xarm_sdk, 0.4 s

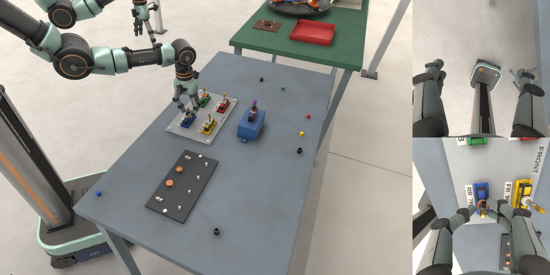R 571 -181 885, 1 0 -100, 69 -72 1, 19, tips 0 -19 145, 12 17 146, -12 18 147. L 509 259 994, 0 0 -100, 31 -95 0, 126, tips 0 75 145, 12 -74 147, -12 -74 147. Base. Camera 382 -944 1512, 23 67 -70, 94 -33 0
right.set_servo_cartesian([571.0, -180.7, 884.7, 179.6, -0.3, 43.9])
right.set_gripper_position(128)
right.move_thumb(0.0, -18.5, 145.3)
right.move_index(11.5, 17.1, 146.4)
right.move_middle(-11.5, 18.1, 146.5)
left.set_servo_cartesian([509.1, 258.7, 994.0, 179.9, -0.2, 18.3])
left.set_gripper_position(850)
left.move_thumb(0.0, 75.1, 145.5)
left.move_index(11.5, -74.1, 146.5)
left.move_middle(-11.5, -74.1, 146.5)
base.move(0.0, 0.0, 0.0)

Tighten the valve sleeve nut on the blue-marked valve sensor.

right.set_servo_cartesian([571.0, -181.1, 885.5, 179.7, -0.2, 47.3])
right.set_gripper_position(51)
right.move_thumb(0.0, -12.2, 145.4)
right.move_index(11.5, 11.1, 146.2)
right.move_middle(-11.5, 11.8, 146.2)
left.set_servo_cartesian([509.0, 258.6, 994.0, 179.9, -0.2, 18.3])
base.move(0.1, 0.1, 0.0)
